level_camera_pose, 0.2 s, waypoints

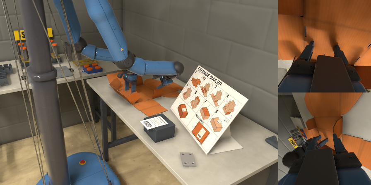R 127 615 1383, -41 67 62, 37 75 -56, 55. L -42 710 1456, 0 100 0, 54 0 -84, 70. Base. Camera 725, 1 44 90, 100 -3 0
R532654596459567562537575444055 L490678614500600500554500416070 B500500500

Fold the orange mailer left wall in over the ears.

R533653596469573560518567428093 L489681614500600500554500416070
